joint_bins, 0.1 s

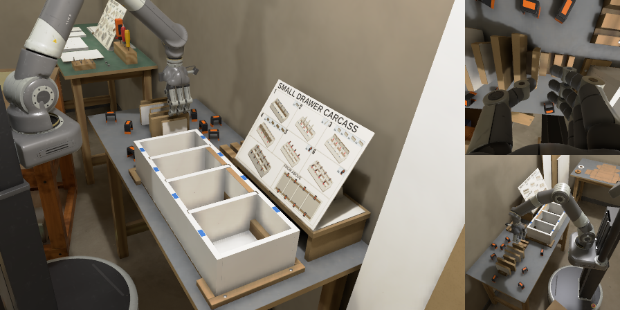R joints -7 27 -12 106 -6 55 80, 584 -19 158, 0 1 -100, -24 -97 -1, 23, tips 0 -24 176, 30 22 178, 0 22 178, -30 22 178. Torso joints 763. Base. Camera -378 -1221 835, 64 58 -50, 69 -72 5

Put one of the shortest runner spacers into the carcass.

126 128 128 129 131 124 134 39 128 128 128 128 128 128 128 128 128 128 128 128 128 128 128 128
